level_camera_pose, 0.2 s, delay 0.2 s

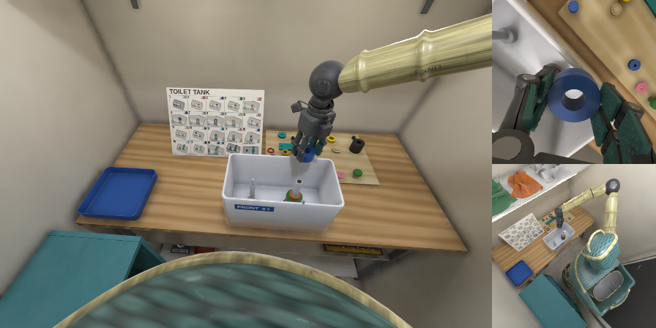R 193 460 458, 1 100 1, 91 -1 41, 55. Base. Camera 704, 0 75 66, 100 0 0
R548615364501600501591499541055 B500500500

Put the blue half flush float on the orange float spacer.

R543620348500600500591500541045
